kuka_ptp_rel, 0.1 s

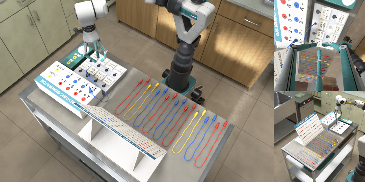R joints 113 44 -83 98 109 -103 -112, 598 -193 207, -2 8 -100, -98 17 4, 22, tips 0 -18 200, 15 9 200, -16 9 199. Torso joints 275. Base. Camera 1078 501 1157, -41 -36 -84, -67 74 1

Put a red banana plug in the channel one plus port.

PTP_REL {A1 0.89, A2 -1.26, A3 -0.41, A4 1.74, A5 1.84, A6 0.43, A7 6.35}
GRIP(22.4)
SET_torso({t1 -1.6})
